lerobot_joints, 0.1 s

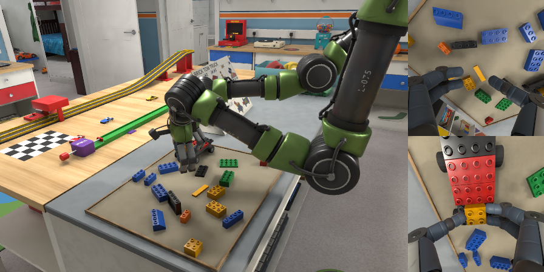R joints -35 39 47 -22 -53 -145, 647 131 44, -2 -1 -100, -99 -13 2, 27, tips 0 -23 128, 12 22 130, -12 22 130. L joints 20 1 115 28 -88 137, 488 312 113, -1 1 -100, 87 -49 -2, 40, tips 0 29 129, 12 -28 131, -12 -28 131. Torso joints 616. Base. Camera -46 802 533, 62 -67 -41, -74 -67 -3
{"right_j1.pos": -34.6, "right_j2.pos": 39.0, "right_j3.pos": 47.4, "right_j4.pos": -21.7, "right_j5.pos": -52.6, "right_j6.pos": -144.8, "right_grip.pos": 22, "right_thumb_x.pos": 0.0, "right_thumb_y.pos": -22.7, "right_thumb_z.pos": 128.5, "right_index_x.pos": 11.5, "right_index_y.pos": 21.8, "right_index_z.pos": 129.9, "right_middle_x.pos": -11.5, "right_middle_y.pos": 21.8, "right_middle_z.pos": 129.9, "left_j1.pos": 19.6, "left_j2.pos": 0.8, "left_j3.pos": 115.2, "left_j4.pos": 28.5, "left_j5.pos": -88.0, "left_j6.pos": 137.0, "left_grip.pos": 31, "left_thumb_x.pos": 0.0, "left_thumb_y.pos": 28.9, "left_thumb_z.pos": 129.5, "left_index_x.pos": 11.5, "left_index_y.pos": -28.0, "left_index_z.pos": 130.7, "left_middle_x.pos": -11.5, "left_middle_y.pos": -27.6, "left_middle_z.pos": 130.8, "t1.pos": 615.7, "forward.pos": 0.0, "left.pos": 0.0, "turn_left.pos": 0.0}

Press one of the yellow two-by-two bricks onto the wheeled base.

{"right_j1.pos": -34.5, "right_j2.pos": 38.4, "right_j3.pos": 50.4, "right_j4.pos": -21.0, "right_j5.pos": -54.8, "right_j6.pos": -145.9, "right_grip.pos": 25, "right_thumb_x.pos": 0.0, "right_thumb_y.pos": -25.2, "right_thumb_z.pos": 128.5, "right_index_x.pos": 11.5, "right_index_y.pos": 24.3, "right_index_z.pos": 129.9, "right_middle_x.pos": -11.5, "right_middle_y.pos": 24.3, "right_middle_z.pos": 129.9, "left_j1.pos": 27.4, "left_j2.pos": -6.1, "left_j3.pos": 119.3, "left_j4.pos": 27.2, "left_j5.pos": -83.6, "left_j6.pos": 138.6, "left_grip.pos": 32, "left_thumb_x.pos": 0.0, "left_thumb_y.pos": 29.2, "left_thumb_z.pos": 129.6, "left_index_x.pos": 11.5, "left_index_y.pos": -28.0, "left_index_z.pos": 131.0, "left_middle_x.pos": -11.5, "left_middle_y.pos": -27.9, "left_middle_z.pos": 130.9, "t1.pos": 615.7, "forward.pos": 0.0, "left.pos": -0.1, "turn_left.pos": 0.0}
